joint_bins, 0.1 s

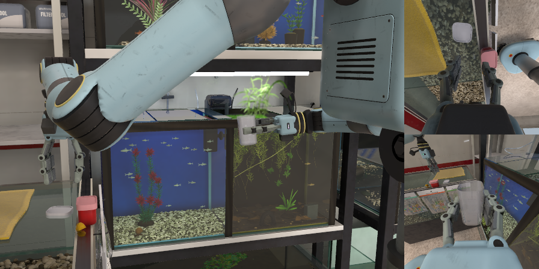R joints 42 -8 40 79 -71 86, 629 66 155, 22 97 -12, 97 -22 -4, 43. L joints 21 46 79 43 -102 -21, 443 561 97, 0 1 -100, -22 -98 -1, 46. Torso joints 538. Camera -473 493 351, 95 -26 -18, -26 -97 0

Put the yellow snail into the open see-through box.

128 128 128 128 128 128 74 109 142 145 145 137 144 108 128
